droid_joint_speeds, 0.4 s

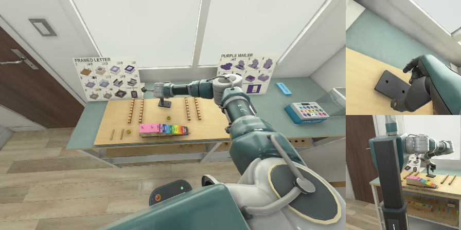R joints 73 29 -101 75 39 -66 95, 660 -138 841, 0 0 -100, 88 -48 0, 46, tips 15 5 124, 15 89 126, 6 44 74, -10 40 66, -21 39 60. Torso joints 757. Base. Head -18 56. Camera 122 -25 1466, 53 -17 -83, -31 -95 0

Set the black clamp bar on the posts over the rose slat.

[-0.08, -0.04, 0.00, -0.09, -0.06, 0.07, 0.02, 0.52, 0.000, 0.000, 0.000, 0.000, 0.000, 0.000, 0.000, 0.000, 0.000, 0.000, 0.000, 0.000, 0.000, 0.000, 0.000, 0.000, 0.000, 0.000, 0.000, 0.00, 0.00]
